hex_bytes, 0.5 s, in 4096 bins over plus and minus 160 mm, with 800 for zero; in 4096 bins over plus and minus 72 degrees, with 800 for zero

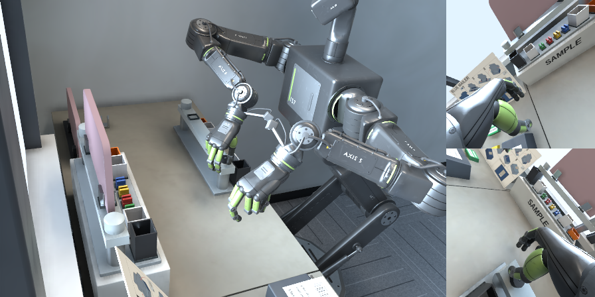R 73 753 1105, 0 100 0, -60 0 -80, 44, tips 19 16 125, 24 75 125, 6 75 125, -10 40 66, -22 39 60. L 128 656 780, 0 100 -1, 89 0 45, 51, tips 15 -14 124, 24 -80 125, 6 -80 125, -10 -41 66, -21 -39 60. Base. Camera 879, 5 53 85, 99 -10 0

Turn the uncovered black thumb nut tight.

6AE6C97FA8008008009747CC7FE8018008008008008008008008008008008008008107FB7FD800800800771800800800800800800800800800800800800800800800800800800
